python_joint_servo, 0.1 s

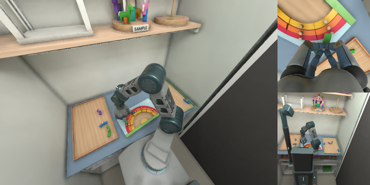R joints 57 -97 23 121 0 36 -48, 406 77 85, 0 0 -100, 3 100 0, 7, tips 0 -13 157, 13 0 157, 0 13 157, -13 0 157. Torso joints 575. Base. Camera 12 128 788, 62 -30 -73, -44 -90 0
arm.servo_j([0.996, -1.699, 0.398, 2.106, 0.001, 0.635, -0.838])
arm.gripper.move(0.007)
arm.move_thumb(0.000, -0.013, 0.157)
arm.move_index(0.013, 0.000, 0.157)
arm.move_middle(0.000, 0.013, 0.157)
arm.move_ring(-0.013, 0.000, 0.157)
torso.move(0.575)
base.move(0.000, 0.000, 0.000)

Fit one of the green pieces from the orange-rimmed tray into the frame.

arm.servo_j([1.056, -1.726, 0.346, 2.189, 0.005, 0.612, -0.716])
arm.gripper.move(0.000)
arm.move_thumb(0.000, -0.004, 0.153)
arm.move_index(-0.001, 0.000, 0.150)
arm.move_middle(0.000, 0.000, 0.149)
arm.move_ring(0.002, 0.000, 0.148)
